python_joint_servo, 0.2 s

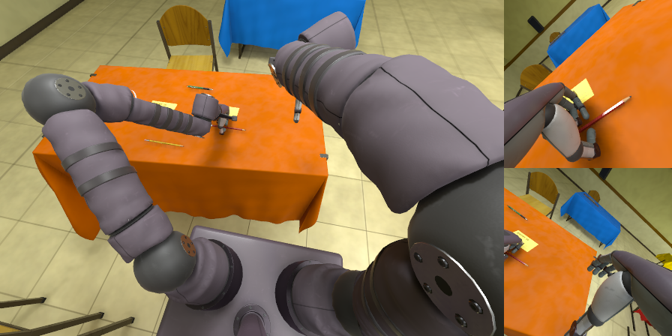R joints -95 30 -69 113 -13 33 37, 532 -27 277, 0 0 -100, 100 0 0, 114, tips 15 -24 137, 21 109 141, 4 109 141, -13 110 136, -28 111 118. L joints 39 39 30 119 -129 28 97, 631 252 -5, 0 0 -100, -100 -1 0, 7, tips 16 -25 121, 16 -59 122, 7 -35 79, -9 -32 70, -22 -32 63. Torso joints 417. Camera 39 14 696, 51 10 -86, 19 -98 0
right.servo_j([-1.663, 0.518, -1.211, 1.966, -0.227, 0.578, 0.652])
right.gripper.move(0.114)
right.move_thumb(0.015, -0.024, 0.137)
right.move_index(0.021, 0.109, 0.141)
right.move_middle(0.004, 0.109, 0.141)
right.move_ring(-0.013, 0.110, 0.136)
right.move_little(-0.028, 0.111, 0.118)
left.servo_j([0.678, 0.672, 0.532, 2.085, -2.259, 0.480, 1.694])
left.gripper.move(0.007)
left.move_thumb(0.016, -0.025, 0.121)
left.move_index(0.016, -0.059, 0.122)
left.move_middle(0.007, -0.035, 0.079)
left.move_ring(-0.009, -0.032, 0.070)
left.move_little(-0.022, -0.032, 0.063)
torso.move(0.417)

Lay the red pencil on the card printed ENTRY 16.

right.servo_j([-1.664, 0.518, -1.211, 1.966, -0.227, 0.579, 0.652])
left.servo_j([0.680, 0.676, 0.531, 2.086, -2.262, 0.482, 1.696])
left.gripper.move(0.001)
left.move_thumb(0.017, -0.029, 0.122)
left.move_index(0.016, -0.054, 0.122)
left.move_middle(0.007, -0.035, 0.080)
